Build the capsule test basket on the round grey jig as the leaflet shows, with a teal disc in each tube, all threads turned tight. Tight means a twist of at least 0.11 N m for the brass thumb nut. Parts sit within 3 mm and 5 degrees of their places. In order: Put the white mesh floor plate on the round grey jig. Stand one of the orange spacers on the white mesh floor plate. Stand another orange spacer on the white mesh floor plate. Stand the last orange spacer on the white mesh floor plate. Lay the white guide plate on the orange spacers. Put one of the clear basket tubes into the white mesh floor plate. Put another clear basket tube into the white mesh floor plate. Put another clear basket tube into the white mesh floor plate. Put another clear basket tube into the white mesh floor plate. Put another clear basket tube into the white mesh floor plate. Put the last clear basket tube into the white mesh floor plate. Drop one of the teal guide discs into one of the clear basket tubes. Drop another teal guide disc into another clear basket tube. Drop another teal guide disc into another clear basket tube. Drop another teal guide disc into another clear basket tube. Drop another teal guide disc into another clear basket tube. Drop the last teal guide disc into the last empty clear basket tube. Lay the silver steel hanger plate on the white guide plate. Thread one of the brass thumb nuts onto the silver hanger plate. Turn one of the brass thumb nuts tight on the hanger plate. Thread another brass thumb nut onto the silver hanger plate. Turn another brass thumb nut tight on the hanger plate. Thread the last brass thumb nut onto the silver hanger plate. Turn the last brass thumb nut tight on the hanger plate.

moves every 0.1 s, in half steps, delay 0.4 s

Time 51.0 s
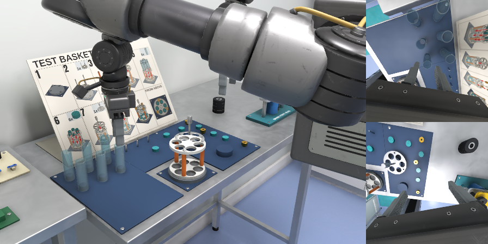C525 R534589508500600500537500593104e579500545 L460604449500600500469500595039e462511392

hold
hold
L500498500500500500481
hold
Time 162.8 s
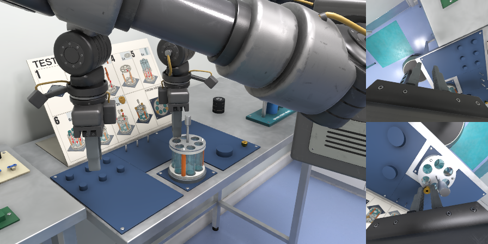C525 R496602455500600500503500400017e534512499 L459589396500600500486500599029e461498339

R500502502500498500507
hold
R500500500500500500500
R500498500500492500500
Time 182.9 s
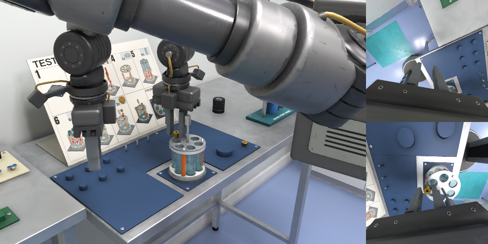C525 R496603455500600500596500472024e534504495 L459589396500600500486500599029e461498339

R500498500500380502500
R500500500500380500500e502498500
R500500502500380500500
R500500500500380500500e500504504
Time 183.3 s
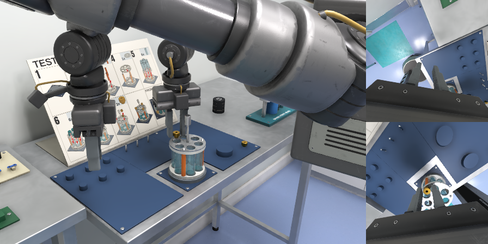C525 R496603455500600500586500552024e535499491 L459589396500600500486500599029e461498340

R500498500500382500500e499504506
R502500500500380500500
R500500500500380500500e500502502
R500500500500380500500
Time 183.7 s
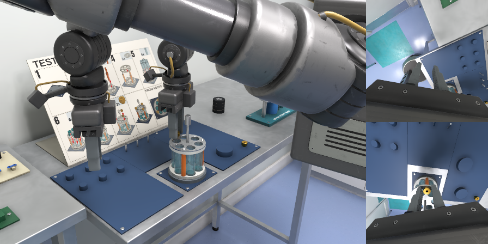C525 R496603455500600500519500598024e535498490 L459589396500600500486500599029e461498339

R500500500500380500500e501502504
R502500500500380500500e502498500
R502500500500380500500e501500504
R500498500500380500500e500502502
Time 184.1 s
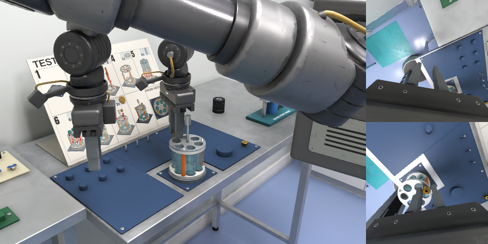C525 R496603455500600500449500586024e535498491 L459589396500600500486500599029e461498340

R500500500500380500500e500500502
R500500500500380500500
R500500500500380500500
R500500500500394500476
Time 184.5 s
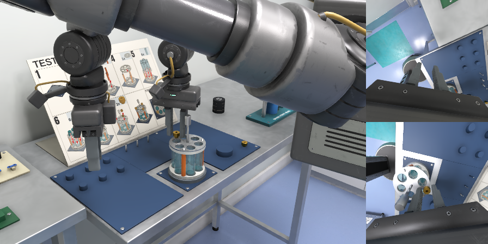C525 R496603455500600500402500521024e535498491 L459589396500600500486500599029e461498339

R500500500500470500500
R500498500500554500500
R500500500498604500500
R500500502500616500500
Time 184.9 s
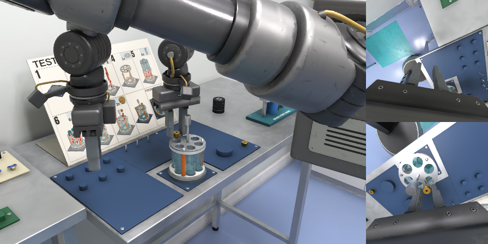C525 R496603455500600500425500434024e536496488 L459589396500600500486500599029e461498340

R500500500500618500500
R500500500500618500500
R500500500500618500500
R500500500500618500500
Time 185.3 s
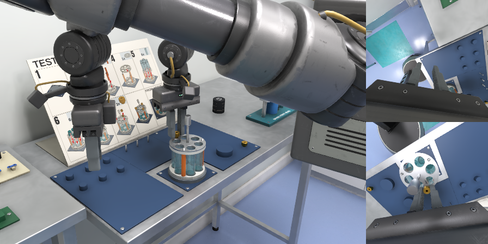C525 R496603455500600500411500454017e535498490 L459589396500600500486500599029e461498340

R500500500500616500500e498522514
R500500500500616500500
R500500500500616500500
R500500500500618500500
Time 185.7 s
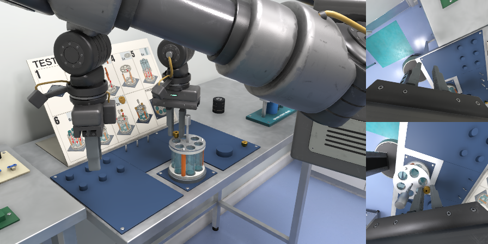C525 R496603455500600500410500543017e534505495 L459589396500600500486500599029e461498340

R500500500500616500500
R500498500500614500500e500508504
R500498502500614500500e500500500
R500498502500616500500e500494498
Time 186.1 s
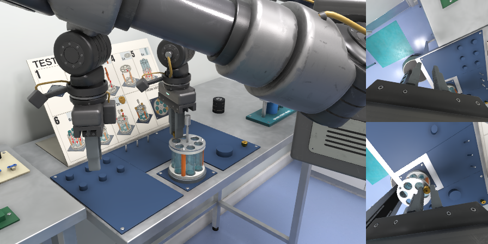C525 R496603455500600500468500595017e534510498 L459589396500600500486500599029e461498339

R500498500500618500500e500500500
R500500500502616500500e500496498
R500500502500616500500e500498498
R500498500500616500500
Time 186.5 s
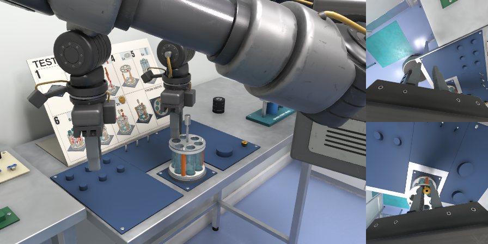C525 R496603455500600499546500589017e534512499 L459589396500600500486500599029e461498339

R500498500500618500500e500500500
R498498500500618500500e499498496
R498500502500618500500e500492496
R500500500500612500500
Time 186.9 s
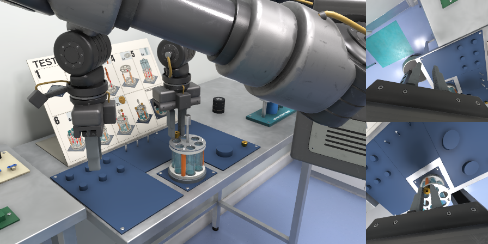C525 R496603455500600500596500529017e534512499 L459589396500600500486500599029e461498339

R500500500500576500500
hold
hold
hold
